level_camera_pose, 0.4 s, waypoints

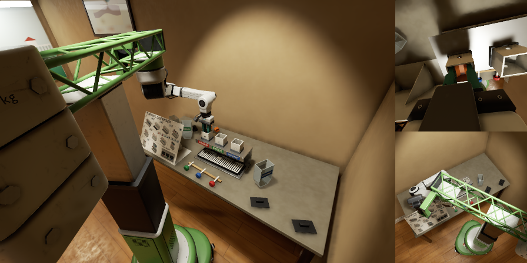R 11 674 1004, 0 100 0, 78 0 -62, 27. Base. Camera 890, -4 55 83, 100 8 0
R503668501500600500578500438027 B500500500

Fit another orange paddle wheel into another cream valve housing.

R503661501500600500578500438030
